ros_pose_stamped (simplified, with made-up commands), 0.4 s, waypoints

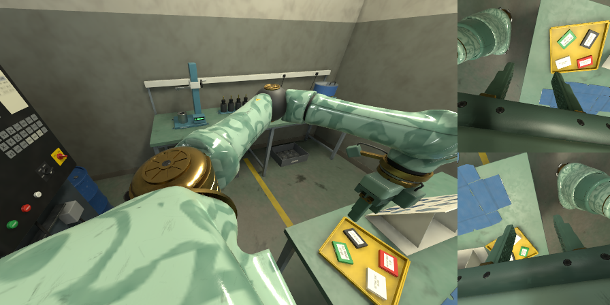R 434 -189 402, 0 -1 -100, -100 0 0, 60. L 433 188 407, -1 -1 -100, 100 0 -1, 60. Base. Head 72 36. Camera 46 85 746, 25 77 -59, 95 -31 0
right_pose: {position: {x: 0.4342, y: -0.1892, z: 0.4018}, orientation: {x: 0.707, y: -0.707, z: 0.003, w: 0.003}}
right_gripper: {position: 0.0600}
left_pose: {position: {x: 0.4330, y: 0.1880, z: 0.4069}, orientation: {x: 0.707, y: 0.707, z: -0.005, w: 0.002}}
left_gripper: {position: 0.0600}
base: {forward: 0.0000, left: 0.0000, turn_left: 0.000}
head: {pan: 1.256, tilt: 0.629}

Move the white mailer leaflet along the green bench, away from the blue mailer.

right_pose: {position: {x: 0.4342, y: -0.1903, z: 0.4016}, orientation: {x: 0.707, y: -0.707, z: 0.002, w: 0.002}}
left_pose: {position: {x: 0.4330, y: 0.1869, z: 0.4071}, orientation: {x: 0.707, y: 0.707, z: -0.005, w: 0.001}}
base: {forward: 0.0020, left: 0.0436, turn_left: -0.053}
